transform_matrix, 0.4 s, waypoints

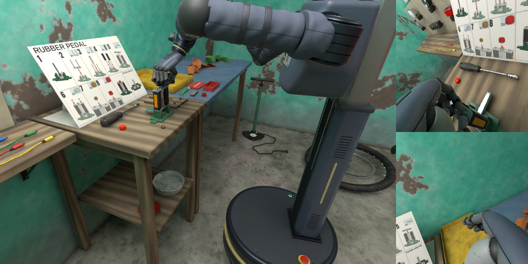R 511 -286 1089, 65 50 -57, 64 -76 7, 96, tips 15 -12 123, 21 106 124, 4 106 125, -13 107 122, -28 104 102. L 562 48 916, 0 0 -100, -68 -73 0, 0, tips 17 -34 106, 19 -55 108, 7 -44 74, -10 -40 65, -22 -40 59. Base. Camera 271 870 1190, 16 -86 -48, -98 -20 3
right matrix: 0.400 0.642 0.654 0.511 0.412 -0.764 0.497 -0.286 0.818 0.071 -0.570 1.089; gripper: 0.096; thumb: 0.015 -0.012 0.123; index: 0.021 0.106 0.124; middle: 0.004 0.106 0.125; ring: -0.013 0.107 0.122; little: -0.028 0.104 0.102
left matrix: 0.734 -0.679 0.001 0.562 -0.679 -0.734 -0.002 0.048 0.002 0.001 -1.000 0.916; gripper: 0.000; thumb: 0.017 -0.034 0.106; index: 0.019 -0.055 0.108; middle: 0.007 -0.044 0.074; ring: -0.010 -0.040 0.065; little: -0.022 -0.040 0.059
base: 0.000 0.000 0.000

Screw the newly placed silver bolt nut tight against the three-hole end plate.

left matrix: 0.532 -0.847 0.001 0.563 -0.847 -0.532 -0.001 0.047 0.002 0.000 -1.000 0.916; thumb: 0.018 -0.038 0.104; index: 0.020 -0.052 0.106; middle: 0.007 -0.044 0.070; ring: -0.010 -0.040 0.062; little: -0.021 -0.040 0.056
